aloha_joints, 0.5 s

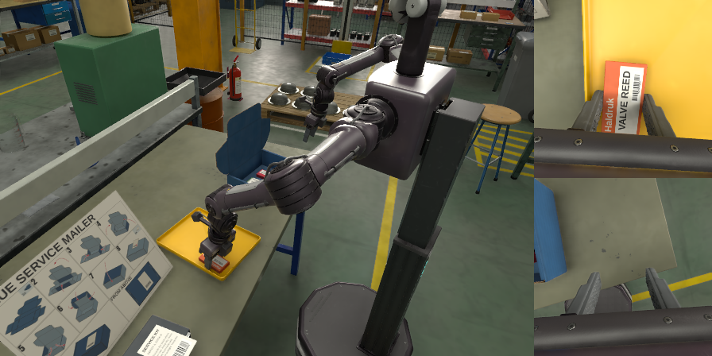R joints 100 54 -115 116 -65 -13 -34, 460 -218 998, 22 1 -98, 5 -100 0, 56. L joints 90 91 -128 101 -40 -9 -83, 371 486 879, 22 1 -97, 1 -100 0, 48. Torso joints 839. Base. Camera -204 1014 1742, 48 -66 -58, -80 -60 3
[1.578, 1.596, -2.226, 1.770, -0.703, -0.154, -1.456, 0.43, 1.746, 0.949, -2.010, 2.026, -1.132, -0.225, -0.591, 0.51, 0.839, 0.000, 0.000, 0.000]

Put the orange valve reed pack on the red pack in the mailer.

[1.593, 1.623, -2.197, 1.800, -0.743, -0.161, -1.454, 0.39, 1.746, 0.949, -2.010, 2.027, -1.132, -0.225, -0.591, 0.51, 0.839, 0.000, 0.000, 0.000]
